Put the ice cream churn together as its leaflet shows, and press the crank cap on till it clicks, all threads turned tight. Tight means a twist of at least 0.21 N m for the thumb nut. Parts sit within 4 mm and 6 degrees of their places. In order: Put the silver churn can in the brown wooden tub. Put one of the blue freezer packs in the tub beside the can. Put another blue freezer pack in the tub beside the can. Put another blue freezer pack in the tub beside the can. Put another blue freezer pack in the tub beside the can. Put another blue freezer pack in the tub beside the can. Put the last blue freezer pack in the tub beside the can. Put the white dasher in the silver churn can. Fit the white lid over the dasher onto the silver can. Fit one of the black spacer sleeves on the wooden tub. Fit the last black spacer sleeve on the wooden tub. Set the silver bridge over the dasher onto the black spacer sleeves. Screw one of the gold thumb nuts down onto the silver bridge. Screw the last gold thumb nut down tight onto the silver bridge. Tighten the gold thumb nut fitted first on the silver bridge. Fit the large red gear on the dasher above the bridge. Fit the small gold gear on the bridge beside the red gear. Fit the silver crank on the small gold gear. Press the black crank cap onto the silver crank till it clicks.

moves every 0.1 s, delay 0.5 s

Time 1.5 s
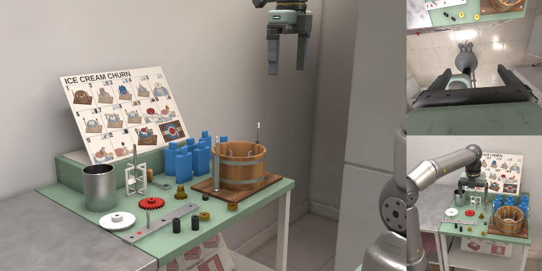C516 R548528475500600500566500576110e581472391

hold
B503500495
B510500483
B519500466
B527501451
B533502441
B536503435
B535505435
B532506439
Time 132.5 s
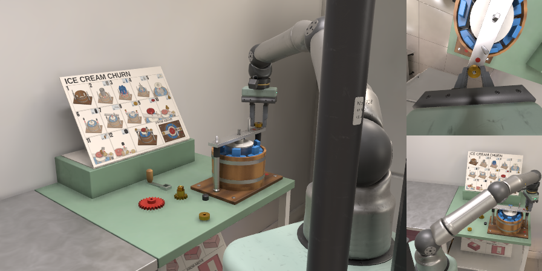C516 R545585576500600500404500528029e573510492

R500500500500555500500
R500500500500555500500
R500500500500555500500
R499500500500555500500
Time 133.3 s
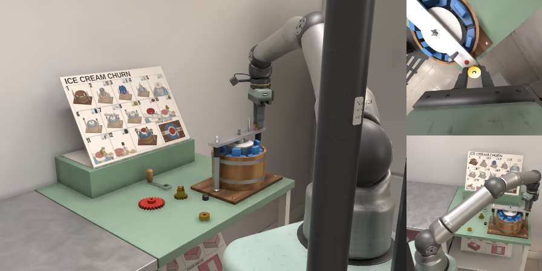C516 R545585577500600500502500600029e565506491

R499500499499555500500
R499500499499555500500
R499500499500555500500
R499500499500555500500
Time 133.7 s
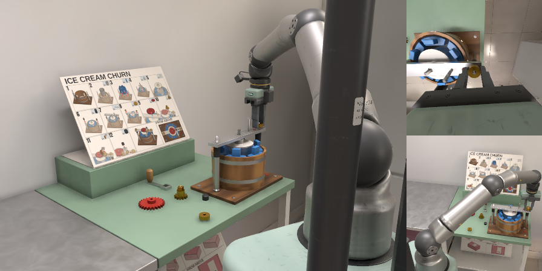C516 R545585577500600500569500572029e563505490

R499500499499554500500
R499500499499554500500
R499500499500555500500
R499500499500555500500
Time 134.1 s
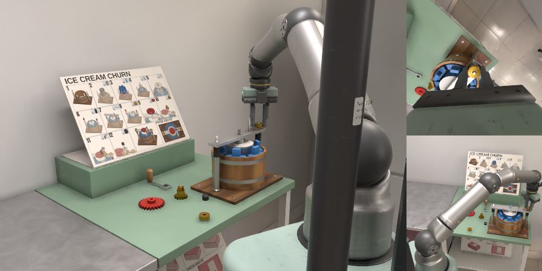C516 R545585577500600500599500486029e556504489

R499500499500555500500
R499500499500555500500
R499500500500555500500e493502500
R499501500500555500500
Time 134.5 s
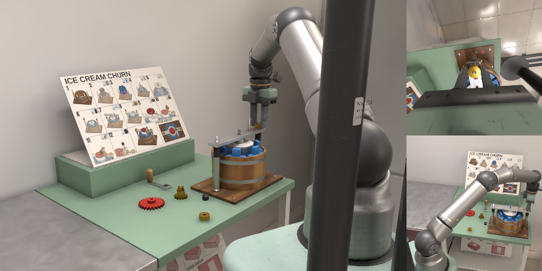C516 R546585577500600500555500417029e551504489

R499501500500555500500
R499500500500551500500
R499500500500531500500
R499500500500510500500
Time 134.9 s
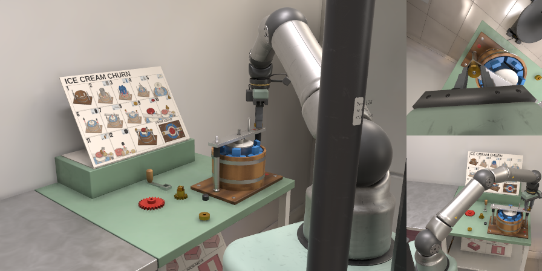C516 R546585577500600500485500401029e547505488

hold
R499500500500500500500
hold
R499500500500500500510
